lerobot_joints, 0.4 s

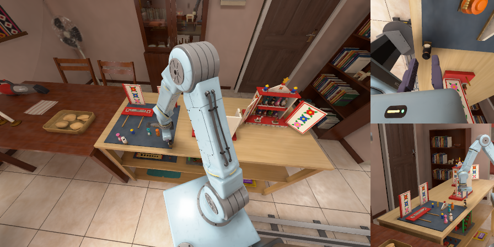R joints -10 29 8 124 -13 31 111, 456 124 112, 1 3 -100, 99 -12 0, 29. Torso joints 526. Base. Head -19 49. Camera 14 160 710, 62 -21 -76, -32 -95 0
{"j1.pos": -9.9, "j2.pos": 29.1, "j3.pos": 8.3, "j4.pos": 123.8, "j5.pos": -12.9, "j6.pos": 30.7, "j7.pos": 110.8, "grip.pos": 41, "t1.pos": 525.8, "forward.pos": 0.0, "left.pos": 0.0, "turn_left.pos": 0.0, "pan.pos": -18.9, "tilt.pos": 49.1}

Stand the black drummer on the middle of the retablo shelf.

{"j1.pos": -10.4, "j2.pos": 31.2, "j3.pos": 7.6, "j4.pos": 124.4, "j5.pos": -12.3, "j6.pos": 27.5, "j7.pos": 111.9, "grip.pos": 41, "t1.pos": 525.8, "forward.pos": 0.0, "left.pos": -0.1, "turn_left.pos": 0.0, "pan.pos": -18.9, "tilt.pos": 49.1}
